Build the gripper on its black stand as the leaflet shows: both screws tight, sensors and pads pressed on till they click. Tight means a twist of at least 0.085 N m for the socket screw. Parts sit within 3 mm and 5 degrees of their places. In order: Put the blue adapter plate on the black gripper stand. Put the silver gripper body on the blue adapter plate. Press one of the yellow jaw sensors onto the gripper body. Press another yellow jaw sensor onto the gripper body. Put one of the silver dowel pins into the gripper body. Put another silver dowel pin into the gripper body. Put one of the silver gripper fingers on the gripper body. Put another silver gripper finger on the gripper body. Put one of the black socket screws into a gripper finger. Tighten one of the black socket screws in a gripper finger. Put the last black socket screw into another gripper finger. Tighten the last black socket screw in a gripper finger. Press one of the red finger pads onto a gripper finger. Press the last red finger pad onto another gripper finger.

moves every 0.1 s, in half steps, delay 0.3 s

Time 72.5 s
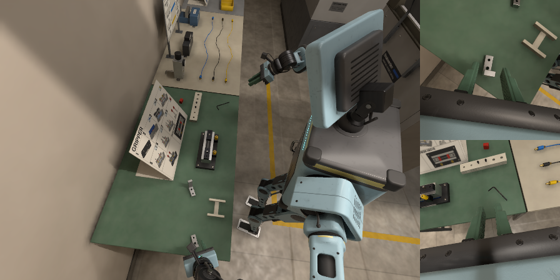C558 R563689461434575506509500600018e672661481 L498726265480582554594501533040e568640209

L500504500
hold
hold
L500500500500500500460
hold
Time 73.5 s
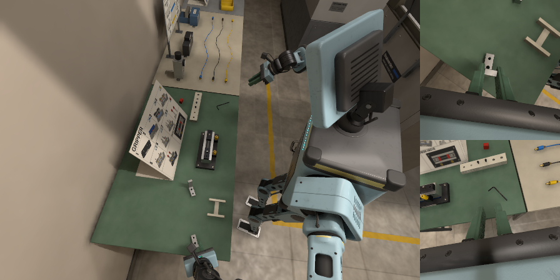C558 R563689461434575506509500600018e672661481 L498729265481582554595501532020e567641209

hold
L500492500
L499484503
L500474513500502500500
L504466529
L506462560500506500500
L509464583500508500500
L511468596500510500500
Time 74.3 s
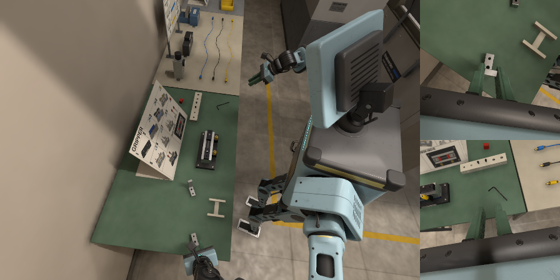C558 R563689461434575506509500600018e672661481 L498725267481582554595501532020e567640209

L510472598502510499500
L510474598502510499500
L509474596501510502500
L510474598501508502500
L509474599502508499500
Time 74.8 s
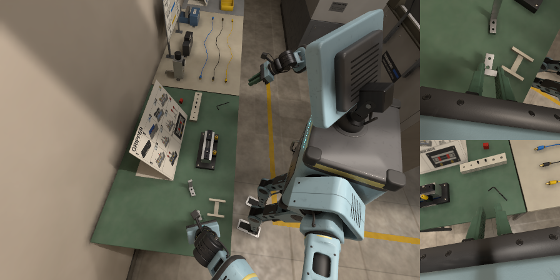C558 R563689461434575506509500600018e672661481 L500716291486582555597500524020e561643211

L509476599502510499500
L509476599501510502500e432568556
L510474598501510502500
L510474598502510499500
L509474596502508499500
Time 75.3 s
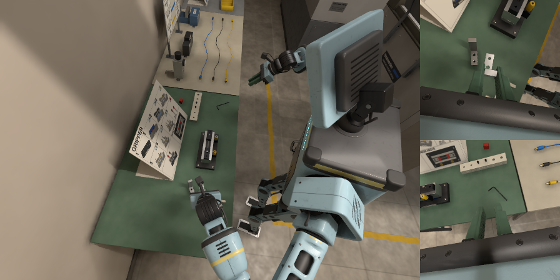C558 R563689461434575506509500600018e672661481 L503710318491582556599500515020e546661219

L510476598500510500500
L509476599501510502500
L510476601501510502500
L510476598500508500500
L510476598502508499500
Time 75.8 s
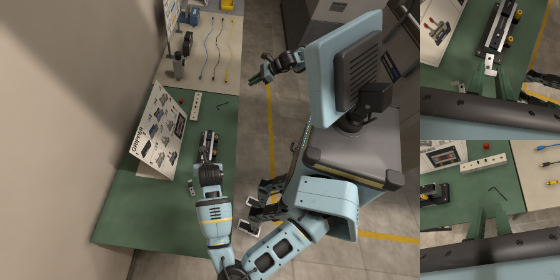C558 R563689461434575506509500600018e672661481 L505703346497582557600500506020e528676240

L510480598502510499500
L510484598502510499500
L510494598501510502500
L510504594501508502500
L507516571502506499500
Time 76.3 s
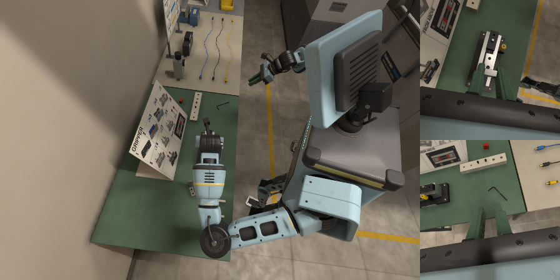C558 R563689461434575506509500600018e672661481 L508698374502582557600499497020e516680269

L502526544502504499500
L500526518
L500516504
L500508500
hold
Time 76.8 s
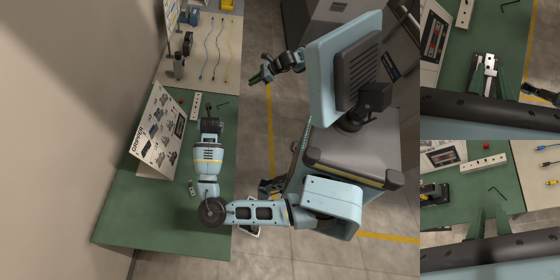C558 R563689461434575506509500600018e672661481 L510702393506582557600499491020e514681289

hold
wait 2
L499502498
L497504499
L496508500
L497512499
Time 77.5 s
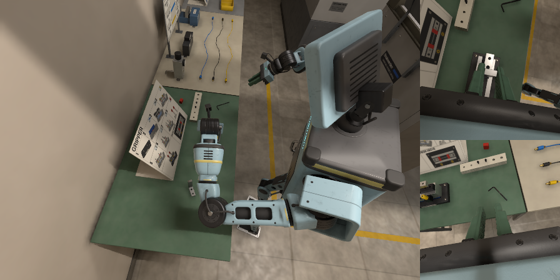C558 R563689461434575506509500600018e672661481 L510704393506582557600499491020e514682290

L499514498
L500512500
L500510500
L500510500
L500506500
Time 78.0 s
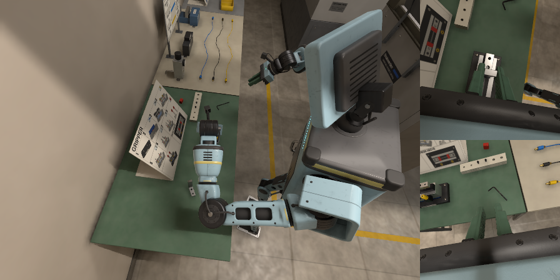C558 R563689461434575506509500600018e672661481 L509707393506582557600499491020e515684289

L500504500
hold
hold
L500502500500498500510
hold
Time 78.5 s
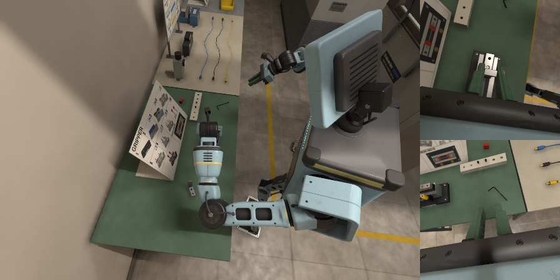C558 R563689461434575506509500600018e672661481 L509709393506582557600499491020e515685289

hold
hold
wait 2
L500490500
L500478500
L499464498
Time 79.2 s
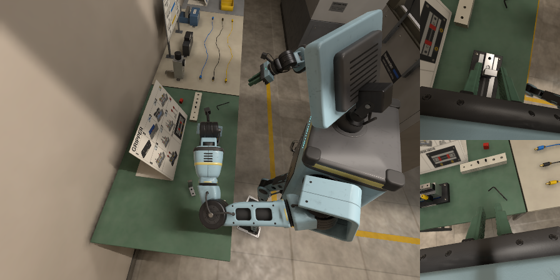C558 R563689461434575506509500600018e672661481 L509709393505582557600500492030e515685289

L496460488498498501500
L488474464498492501500
L479496437500486500510
L469514419500482500500
L466524409500480500500e516502409
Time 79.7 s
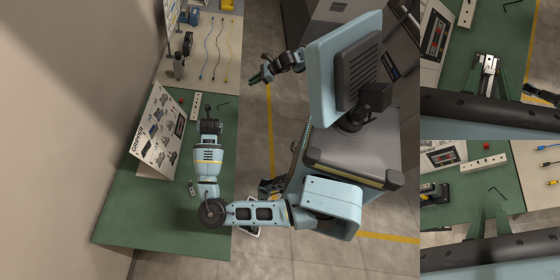C558 R563689461434575506509500600018e672661481 L508701391504582557600500493030e514681289

L466530407500478500500e520500404
L466532409500478500500
L468536408499480498500
L466532407500480500500
L466536409500478500500
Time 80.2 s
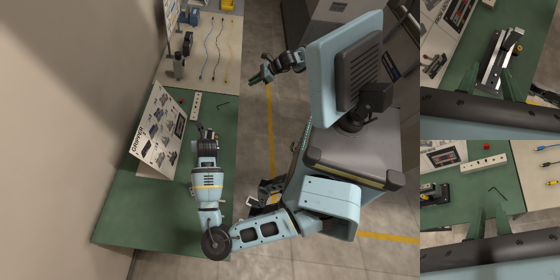C558 R563689461434575506509500600018e672661481 L500707368493582556599500512040e517682267

L467534411500478500500
L471530418497482499500
L475526430497484499500
L481520451500488500500
L489512470500494500500
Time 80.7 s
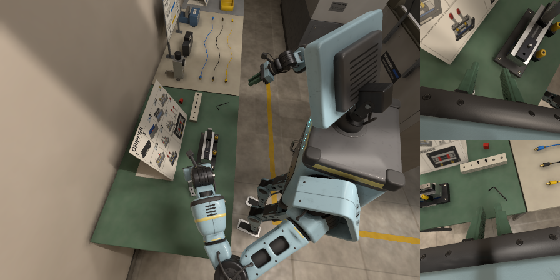C558 R563689461434575506509500600018e672661481 L491716342482582554595500532040e527681243

L495504487
L499502498500498500500
hold
L500500500
hold
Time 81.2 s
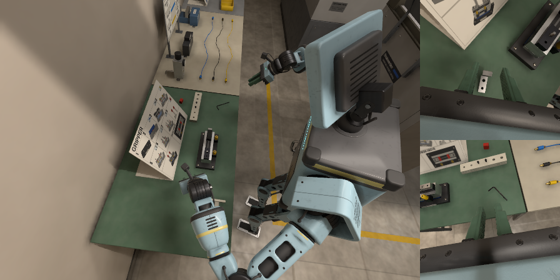C558 R563689461434575506509500600018e672661481 L487719332478583552592500538040e533678235

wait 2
L500502500
L500506500
L499514498
L497520499
L498524501501500502500
L500528500
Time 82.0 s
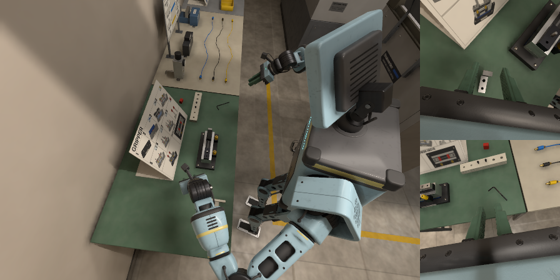C558 R563689461434575506509500600018e672661481 L487720332478583552592500539040e533678235

L500526500
L500522500
L500516500
L500510500
hold
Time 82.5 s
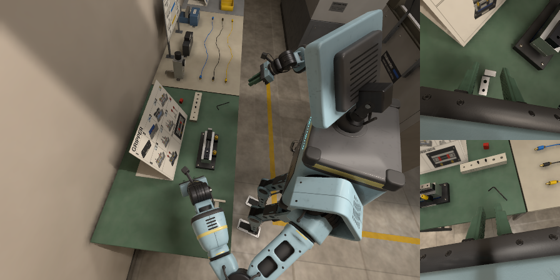C558 R563689461434575506509500600018e672661481 L487727332477582552592501539040e534680235

hold
L500498500500500500460
hold
hold
hold
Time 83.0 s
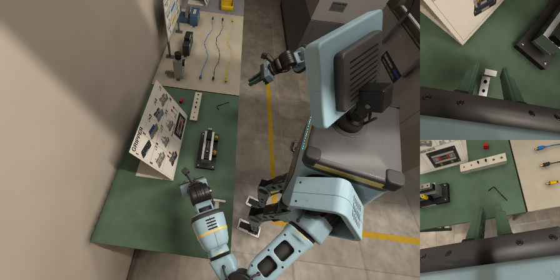C558 R563689461434575506509500600018e672661481 L487729332477582552592501539040e534681235

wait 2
L500492500
L501480502
L505458509500504500500
L511442521500508500500
L520436544500514500500e474490527
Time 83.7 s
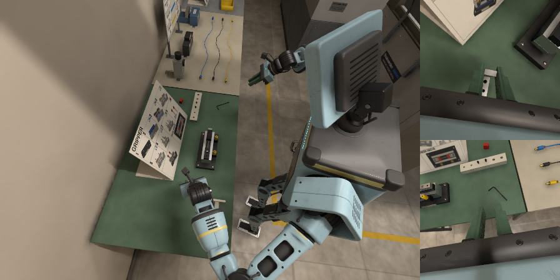C558 R563689461434575506509500600018e672661481 L487729332477582552592501539020e534681235

L530440561500520500500e465496545
L534448575500524500500e462504558
L537454580500526500500
L540458581500526500500
L541464583500526500500
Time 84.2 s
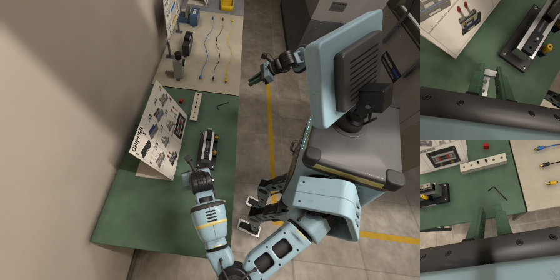C558 R563689461434575506509500600018e672661481 L491714341483582554596501529020e528679241

L539468584502528499500
L538472582502526499500
L532484567500522500500
L525496548500516500500
L514506527500508500500
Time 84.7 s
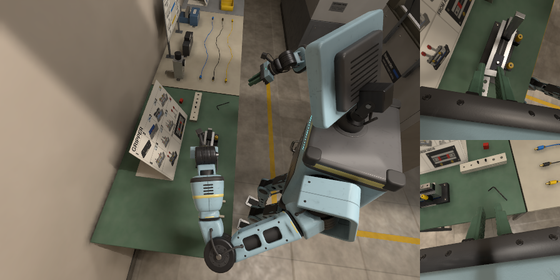C558 R563689461434575506509500600018e672661481 L502704364498582557600500504020e518680261

L506510511500504500500
hold
hold
hold
hold
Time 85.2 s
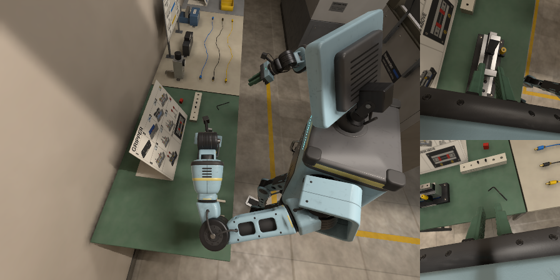C558 R563689461434575506509500600018e672661481 L507703376505583556600500491020e516681273

hold
L500502500
L500504500501498502500
L500508500
L500510500
L500512500
L500512500
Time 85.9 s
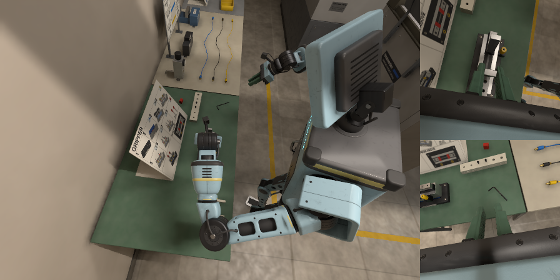C558 R563689461434575506509500600018e672661481 L507704376505582557600500491020e516682273

L502512499
L502510499
L500506500
L500504500
hold
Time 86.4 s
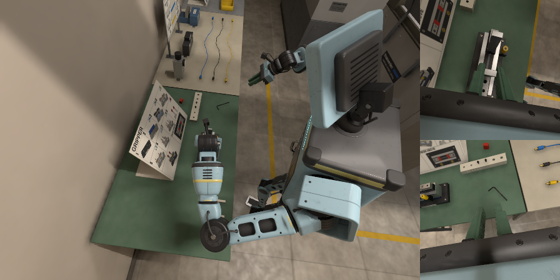C558 R563689461434575506509500600018e672661481 L507707376504582557600501492020e517683272

hold
L500502500500500500510
hold
hold
hold
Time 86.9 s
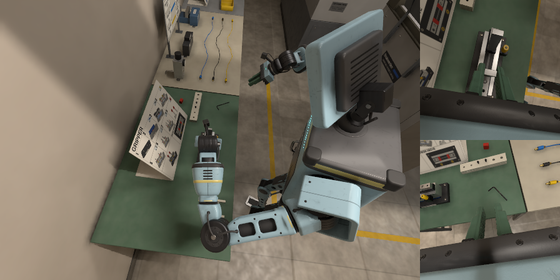C558 R563689461434575506509500600018e672661481 L507708376504582557600501492022e517684272

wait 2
L500490500
L500478500
L499466498
L499460494500498500500
L495458473501488502500
L489464449503480501500
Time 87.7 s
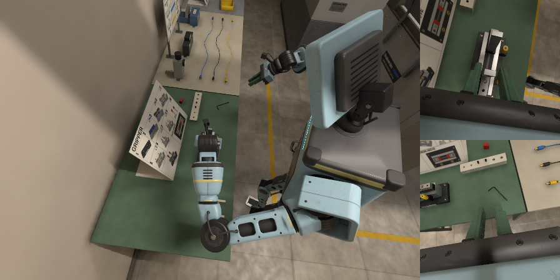C558 R563689461434575506509500600018e672661481 L507706376504582557600501492030e516683272

L484474430504474500500
L482482422504468500500
L481486420505466502500
L482488422505468502500
L482490422504468500500
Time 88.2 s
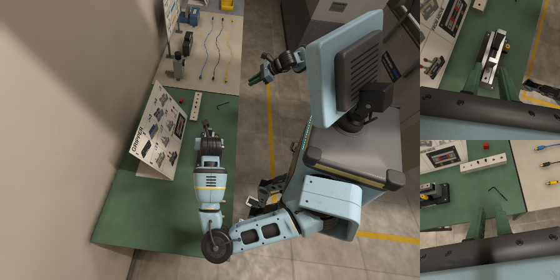C558 R563689461434575506509500600018e672661481 L505696366495581558600501506030e517678263

L481490420504468500500e540468421
L480490418504468500500
L481490420505468502500
L483490419504466503500
L484492421503468501500
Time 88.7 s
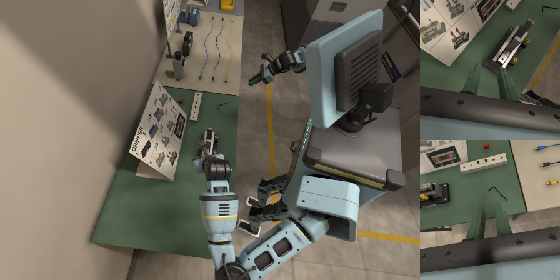C558 R563689461434575506509500600018e672661481 L500693344476578558593502537030e527673240

L485492427504470500500
L486494438504474500500
L490496455503482501500
L493498474500490500500
L496498488500496500500
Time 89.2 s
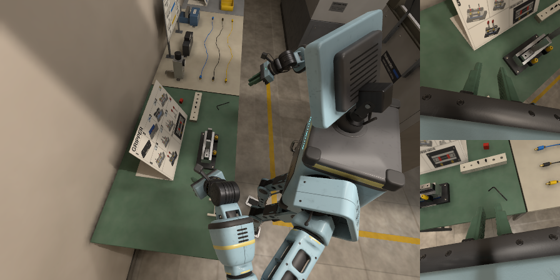C558 R563689461434574506509500600018e672661481 L495690321458575551577501563030e542661222

hold
hold
hold
B500499503
B502496512
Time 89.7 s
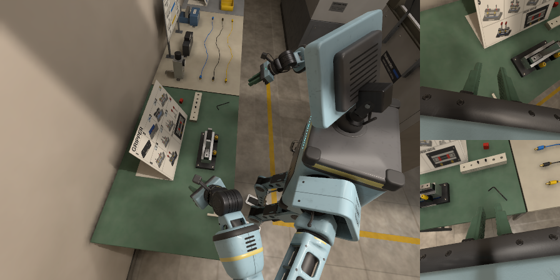C558 R563689461434575506509500600018e672661481 L494689315453574548571500570030e548656217

B505492524
B507488537
B509485548
B510483558
B512480565
B513479570
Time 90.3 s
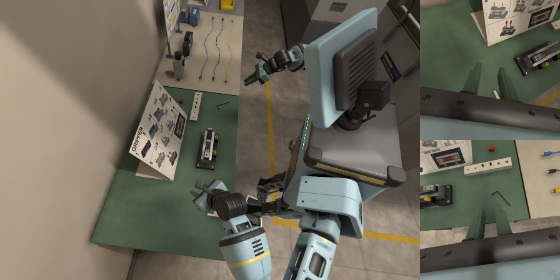C558 R554689460433575501502500600018e662661487 L496689309450574544566500575030e556656216

B514478574
B514477574
B514478572
B513479568
B511481562
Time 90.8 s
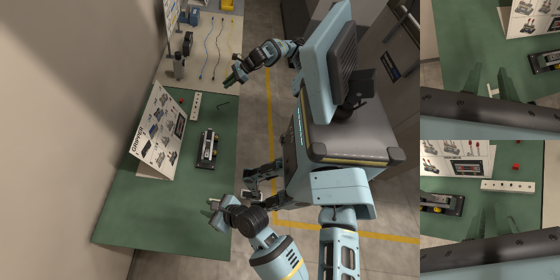C558 R525689452435575484477500597018e622661505 L506689291440574530545500589030e588656216

B510484555
B508487544
B506490533
B503493521
hold
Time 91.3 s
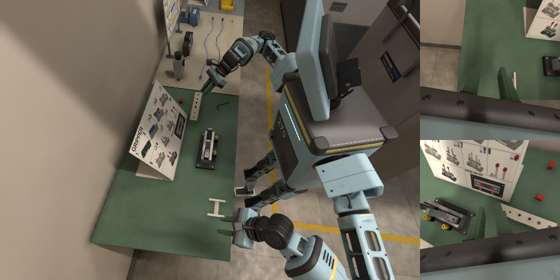C558 R498689437441575469453500588018e579661513 L520689277434574514521500598030e619656224

hold
hold
hold
R498500501
hold
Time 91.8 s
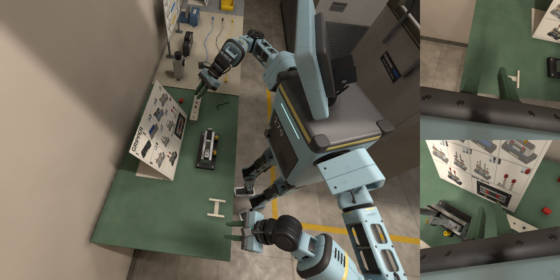C558 R492689432443575465447500585018e568661513 L525689273434574510515500599030e626656228

hold
hold
R500502500502496499504
R499506503502492499500
R500510504504484498500
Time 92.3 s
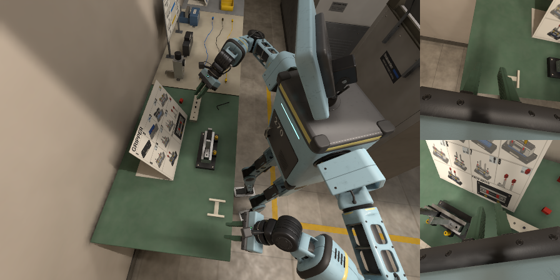C558 R492689432443575465447500585018e568661513 L525689273434574510515500599030e626656227

R501514506508476498500
R501518506510470497500
R502522508509466495500
R501522511509466495500
R501522511510466497500
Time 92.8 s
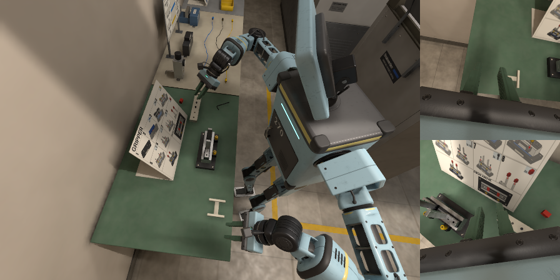C558 R492691432449577461437498578022e569659513 L525689273434574510515500599030e626656228

R503522510512464496500
R503522510511464494500
R501522511511464494500
R501524511512466496500
R502524512510466497500
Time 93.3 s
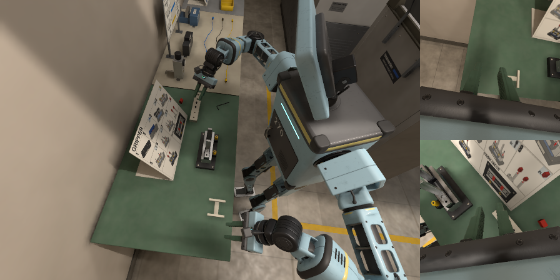C558 R493698435466583455415494553022e567663512 L525689273434574510515500599030e626656228

R502522512510466497500
R502522512512464496500
R502522512511464494500
R502522512512466496500
R502522512511466499500
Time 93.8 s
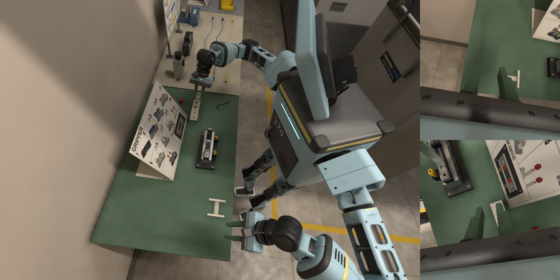C558 R493704438485588455402494521022e562672509 L525689273434574510515500599030e626656228

R501522515511466499500
R499522516511466499500
R498524514510464502500
R500522513509464504500
R500522513510464506500
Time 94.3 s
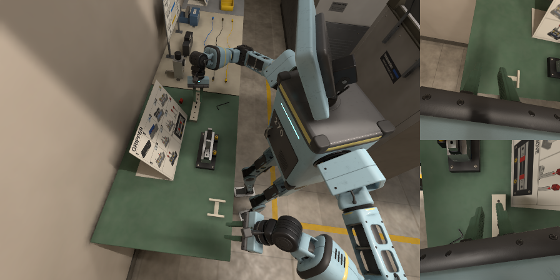C558 R494710442502592462401497487022e555678504 L525689273434574510515500599030e626656228

R498522514510466506500
R497522515508466507500
R497522515506466508500
R496522513507464510500
R497520513509464509500
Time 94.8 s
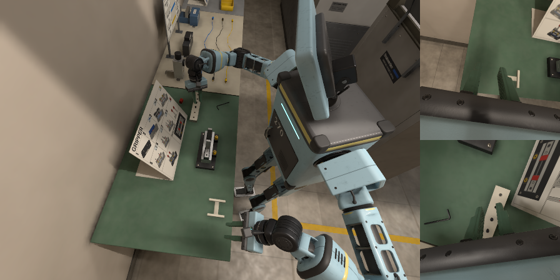C558 R494716446510596473412496453022e552680501 L525689273434574510515500599030e626656228

R497520513509466509500
R496520513507466510500
R497522515506464508500
R497522515508466507500
R496522513509466509500
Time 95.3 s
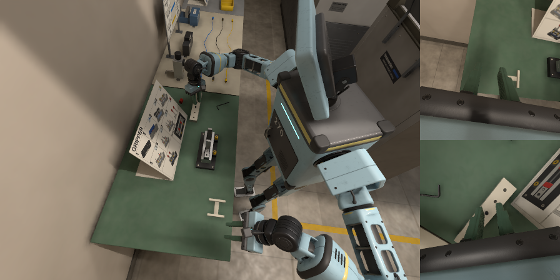C558 R493722449510598484433495426022e551681500 L525689273434574510515500599030e626656228

R496520513507464510500
R496520513507464510500
R496520513507466510500
R496518513508470507500
R495516512505474506500
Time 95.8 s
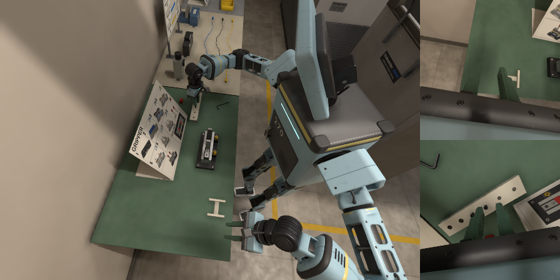C558 R491728453506600493462496408022e552681500 L525689273434574510515500599030e626656228

R497512506505482504500
R500506504504490503500
R500502500501494502500
hold
hold
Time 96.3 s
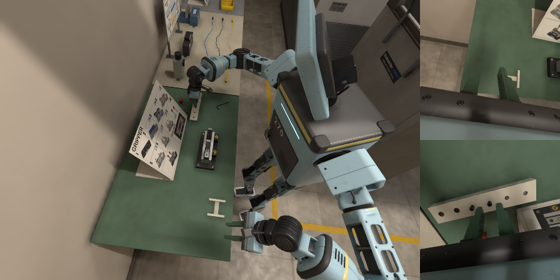C558 R490732457501600500488500401022e553681501 L525689273434574510515500599030e626656228

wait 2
R498506501
R498512501
R498520501
R498526501500502500500
R500524500
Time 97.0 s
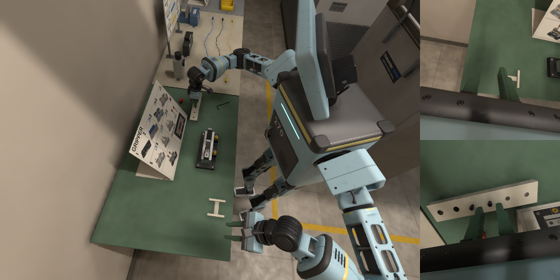C558 R490733457500600501490501400022e553681501 L525689273434574510515500599030e626656228

R501516502
hold
R500502500
R500500500500500500478
hold
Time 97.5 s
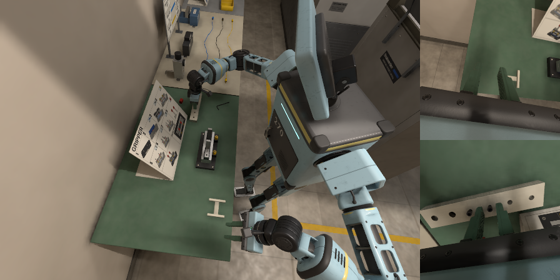C558 R490739457500600501489501401022e554683501 L525689273434574510515500599030e626656228

hold
hold
hold
hold
R500490500
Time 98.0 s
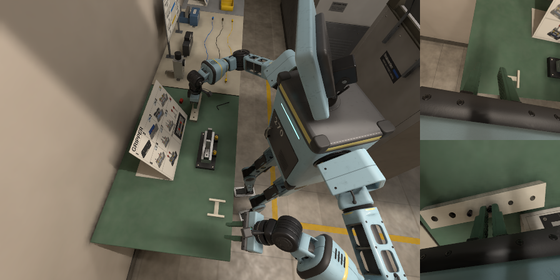C558 R490739457500600501489501401009e554683501 L525689273434574510515500599030e626656228

R499478498
R501460493
R504448482
R508438460
R513436437
R514438423e457502468
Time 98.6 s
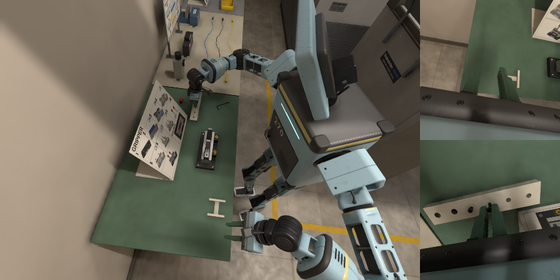C558 R490734456500600501489501401008e553681501 L525689273434574510515500599030e626656228

R515446416e451488467
R518452412e449474466
R518456409e445466463
R517460408e444464457
R516460409e444460453
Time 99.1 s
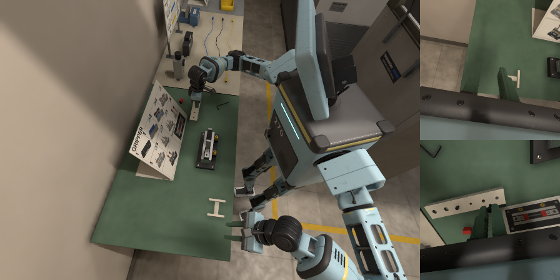C558 R493717439500600501489501401008e544680495 L525689273434574510515500599030e626656227

R517458408e446450449
R520464408e449446445
R517460408e452448437
R517462408e455450431
R517464408e460456426
